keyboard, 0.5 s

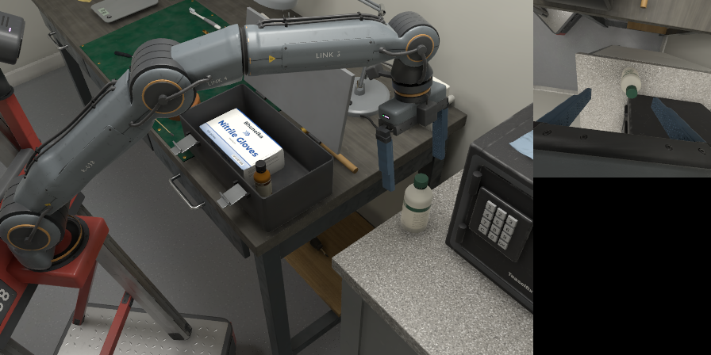R 226 768 741, 10 98 -16, 82 1 57, 128. Camera 948, -7 72 69, 100 9 0

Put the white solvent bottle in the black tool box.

> d16 f6 w5 k1
